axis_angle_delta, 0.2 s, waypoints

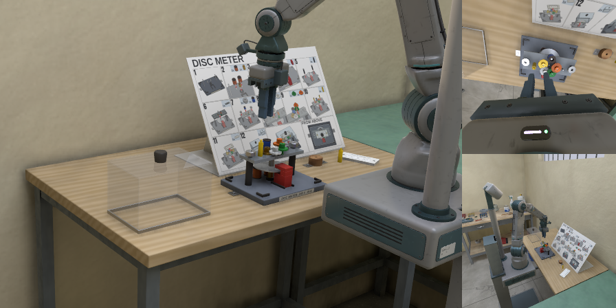R 409 188 200, 2 0 -100, 25 -97 0, 18. Base. Camera -815 1323 631, 73 -61 -31, -63 -77 5

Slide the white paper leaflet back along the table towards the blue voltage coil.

position: 1.6 -3.8 3.0; rotation: 0.12 -0.70 -0.71 1.4
base: 0.0 0.0 0.0
